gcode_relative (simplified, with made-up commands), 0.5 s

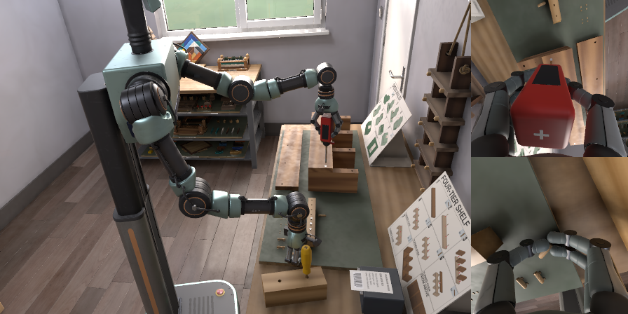R 471 -254 813, 0 0 -100, -60 -80 0, 0, tips 0 -9 129, 12 5 129, -12 8 130. L 672 124 1094, 3 -4 -100, -82 57 -4, 35, tips 0 25 144, 12 -28 146, -12 -27 146. Base. Camera 285 -1157 1784, 1 86 -51, 99 -7 -10

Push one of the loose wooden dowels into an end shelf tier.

T1 G91 G1 X-0.8 Y0.2 Z21.9 A0.0 B0.0 C0.0 S0.5
T1 M100 (thumb) 0.0 2.5 -1.3
T1 M100 (index) 0.0 -2.7 -1.0
T1 M100 (middle) 0.0 -2.7 -1.5
T2 G91 G1 X-4.2 Y13.3 Z15.8 A-0.3 B-7.4 C-0.6 S20.1
